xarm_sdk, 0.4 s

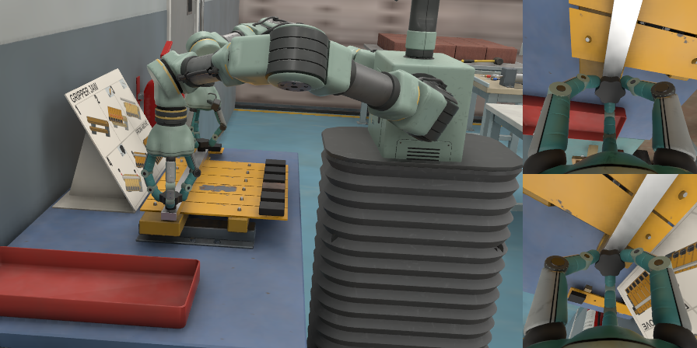R 537 -144 107, 0 0 -100, 100 -1 0, 35, tips 0 -25 146, 22 13 146, -21 13 146. L 537 293 105, 0 0 -100, -76 -65 0, 35, tips 0 26 146, 22 -12 146, -21 -13 146. Base. Camera 329 1415 516, 3 -95 -30, -100 -5 5
right.set_servo_cartesian([536.8, -143.6, 107.2, 180.0, -0.3, 89.2])
right.set_gripper_position(207)
right.move_thumb(0.0, -25.5, 145.6)
right.move_index(22.4, 12.6, 146.2)
right.move_middle(-21.2, 13.0, 145.9)
left.set_servo_cartesian([537.3, 293.4, 104.9, 179.9, 0.0, -49.4])
left.set_gripper_position(207)
left.move_thumb(0.0, 26.0, 145.9)
left.move_index(22.0, -11.7, 145.7)
left.move_middle(-21.3, -12.9, 145.6)
base.move(0.0, 0.0, 0.0)

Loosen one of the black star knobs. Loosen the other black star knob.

right.set_servo_cartesian([535.3, -143.9, 109.4, 179.9, -0.2, 86.1])
right.set_gripper_position(285)
right.move_thumb(0.0, -33.0, 145.5)
right.move_index(29.7, 15.9, 145.7)
right.move_middle(-28.5, 17.4, 145.1)
left.set_servo_cartesian([535.8, 294.1, 106.0, 179.9, 0.1, -52.5])
left.set_gripper_position(287)
left.move_thumb(0.0, 34.1, 146.0)
left.move_index(29.3, -16.2, 146.3)
left.move_middle(-28.5, -17.0, 145.8)
base.move(-0.2, 0.0, 0.0)
